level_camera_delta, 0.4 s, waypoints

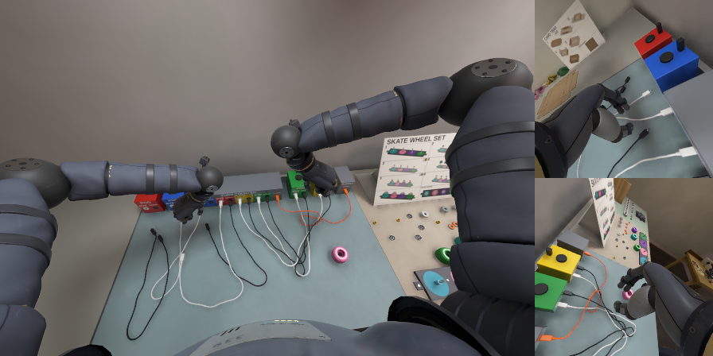R 151 448 334, 1 100 6, 99 0 -11, 25, tips 15 27 125, 24 67 125, 6 67 125, -10 41 66, -22 40 59. L -265 573 314, -1 100 5, 97 0 23, 25, tips 14 -27 124, 23 -67 125, 7 -67 125, -10 -40 66, -21 -39 60. Base. Head -7 50. Camera 680, 0 77 64, 100 0 0

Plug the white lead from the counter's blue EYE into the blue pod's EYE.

R500500500500500500501t500500500i500501500r500500500l500500500 L458513499500499500501t500500500i500500500m500500500r500499500 B500500500
